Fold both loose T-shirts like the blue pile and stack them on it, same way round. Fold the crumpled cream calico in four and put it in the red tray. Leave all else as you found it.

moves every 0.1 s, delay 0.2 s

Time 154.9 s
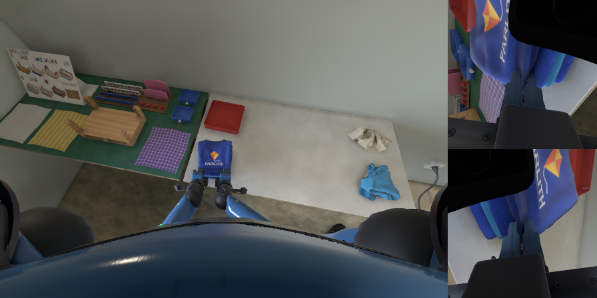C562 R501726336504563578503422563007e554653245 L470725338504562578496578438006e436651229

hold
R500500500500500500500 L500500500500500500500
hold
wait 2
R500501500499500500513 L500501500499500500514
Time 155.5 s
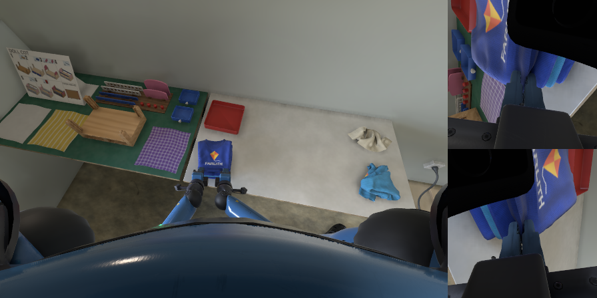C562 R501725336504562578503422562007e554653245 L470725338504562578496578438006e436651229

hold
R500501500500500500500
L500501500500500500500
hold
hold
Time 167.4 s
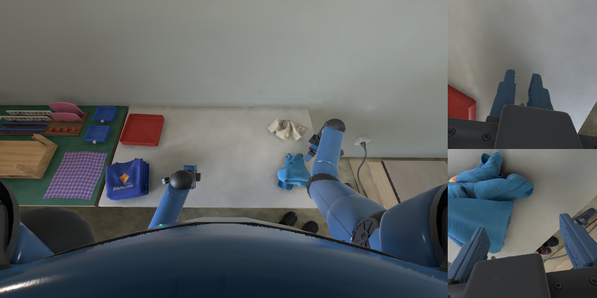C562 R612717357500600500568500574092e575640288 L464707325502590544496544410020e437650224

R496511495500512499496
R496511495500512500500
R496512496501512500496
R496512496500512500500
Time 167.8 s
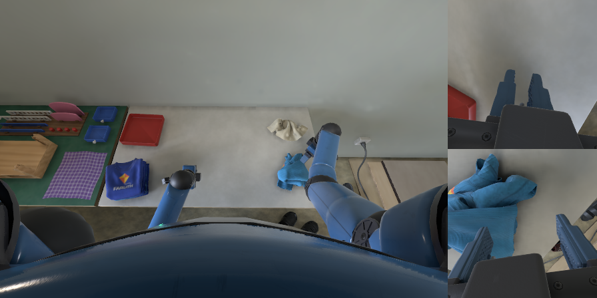C562 R610722355501600500579500561084e574641287 L463707325502590544496544410020e437650224

R497509497500510500496
R498505498500507500500
R499503498500503500496
hold
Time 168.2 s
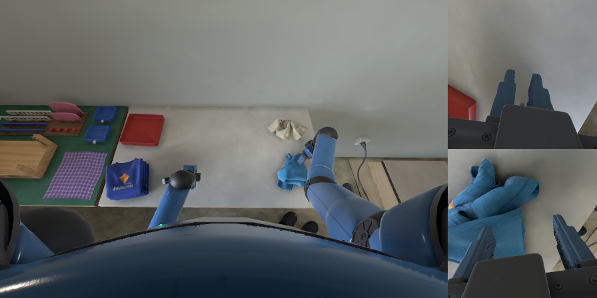C562 R609727353500600500588500547076e574641286 L463707325502590544496544410020e437650224

R500500500500500500496
hold
R500499500500500500496
hold
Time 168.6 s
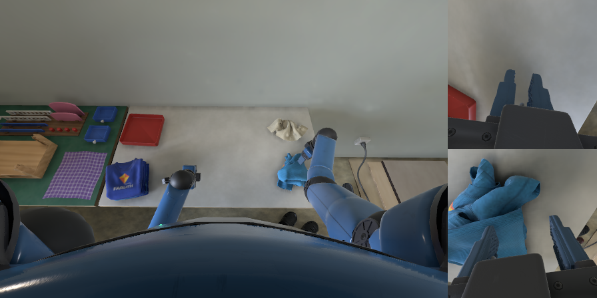C562 R609727353500600500589500546068e574641286 L464707325502590544496544410020e437650224

R500500500500500500496
hold
R500500500500500500496
hold
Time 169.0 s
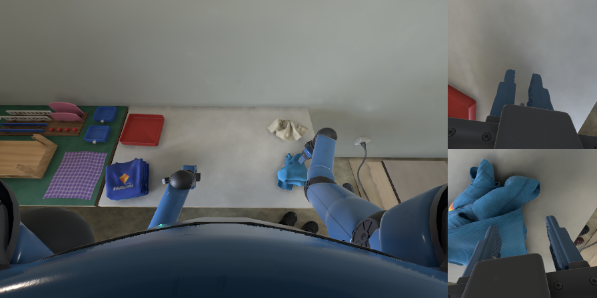C562 R609727353500600500589500546060e574641286 L463707325502590544496544410020e437650224

R500499500500500500496
hold
R500500500500500500496
hold
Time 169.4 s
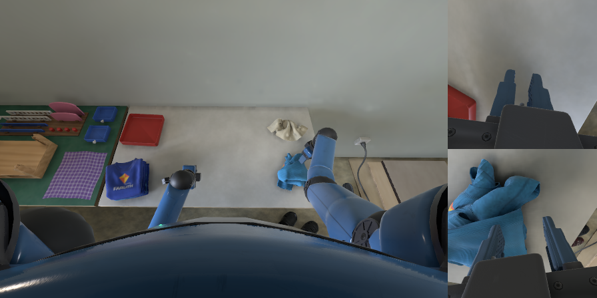C562 R609727353500600500589500546052e574641286 L463707325502590544496544410020e437650224

R500499500500500500496
hold
R500500499500500500496
hold
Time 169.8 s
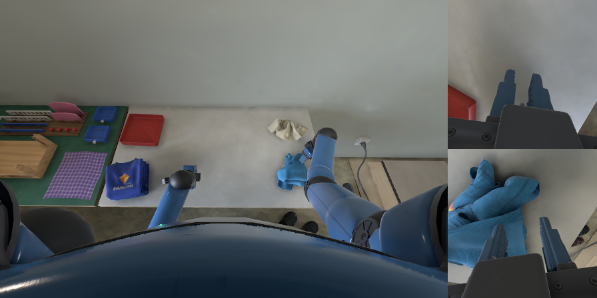C562 R609727353500600500589500546044e574641286 L463707325502590544496544410020e437650224

R500500500500500500496
hold
R500499500500500500497
L500499500
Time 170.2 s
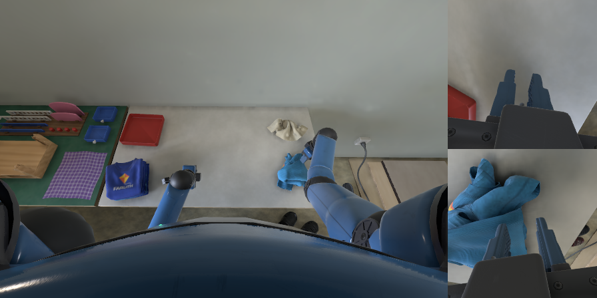C562 R609727353500600500589500546036e574641286 L463707325502590544496544410020e437650224

Re499506497 Le500504500
Re498510496 Le500508500
Re498513496 Le500510500
R500499500e498514496 Le500512500
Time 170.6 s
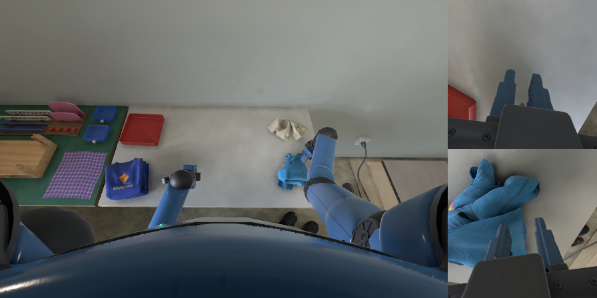C562 R609726353500600500589500546033e573641286 L464706325502590544496544410020e437650224

Re498517495 Le500514500
Re498519495 L500499500e500516501
Re498520496 Le500518501
R500499500e498521496 Le501519502
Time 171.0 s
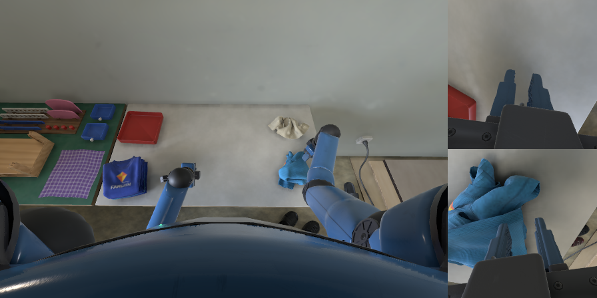C562 R609720353500600500589500546033e572642284 L463700325502590544496544410020e437649224

Re498522497 Le501520503
Re499522497 Le501521503
Re499522498 Le501522504
Re499522499 Le502522505
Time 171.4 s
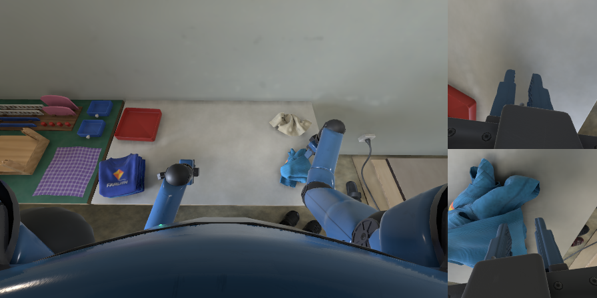C562 R609711353500600500589500546033e572642282 L463692325502590544496544410020e437649224

Re500521499 Le502522506
Re500520500 Le502522506
Re500520500 Le502522507
Re500519501 Le502521507
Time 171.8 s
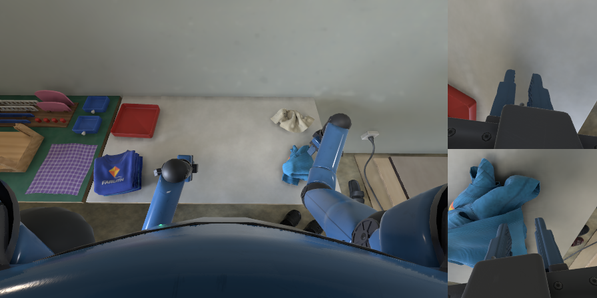C562 R609702353500600500589500546033e571643282 L464682325502590544496544410020e438650226

R500500500e501517501 L500500500e502519507
Re501514501 Le502516507
Re501512501 Le502514506
Re501510501 Le502511505
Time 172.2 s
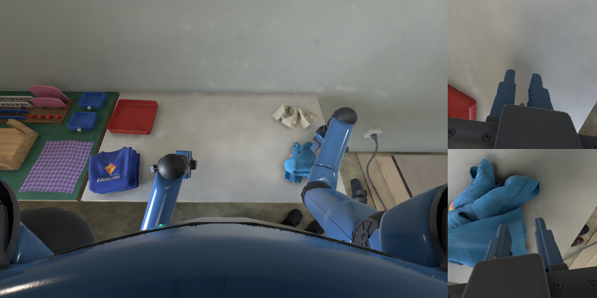C562 R609694353500600500589500546033e571643282 L464674325502590544496544410020e439651229

R500501500
Re500505500 L500501500e501505502
Le500504502
hold
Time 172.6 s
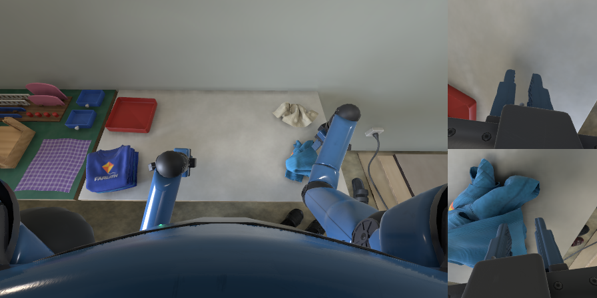C562 R609690353500600500589500546033e572643283 L464670325502590544496544410020e439652231

hold
hold
R501500500499500503500
R503500501498500506500
R504500501497500510500
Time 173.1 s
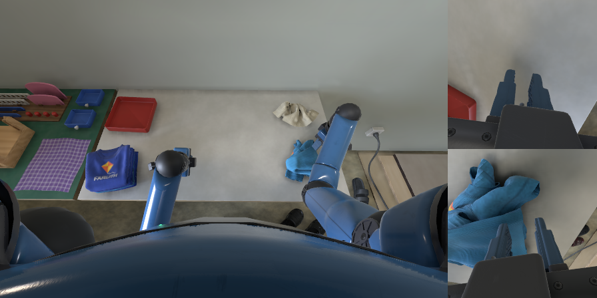C562 R609690353500600500589500546033e572643283 L464670325502590544496544410020e440652231

R505499501495500513500
R503499501495500514500
R502498500495501514500
R500498499495501513500
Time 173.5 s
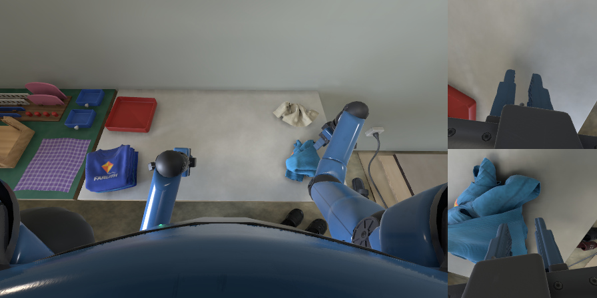C562 R610690353486599495588515546033e578639288 L464670325502590544496544410020e440652231

R499498499495500513500
R497498499495500514500
R498498499495500514500
R497500499496500510500
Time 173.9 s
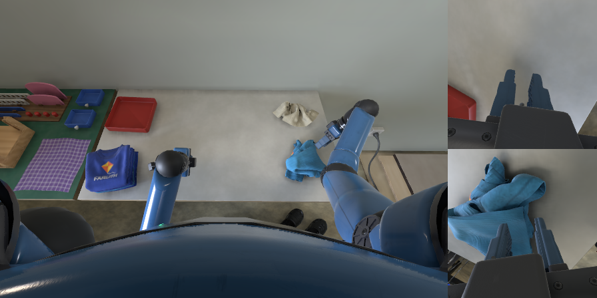C562 R610689353468594488584534543033e585632294 L464670325502590544496544410020e440652231

R496502499497500506500
R494508497499500503500
R493512497500500501500
R492513497
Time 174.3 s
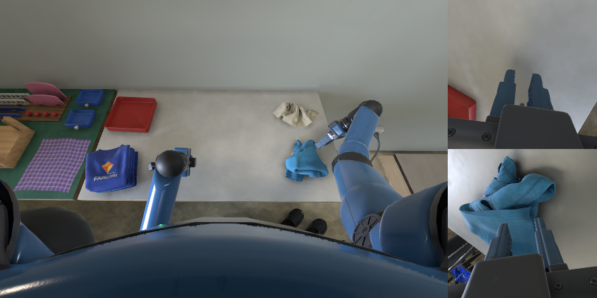C562 R609689353452585481576552540033e591625299 L463670325502590544496544410020e439652231

R494510498
R496506499
hold
hold
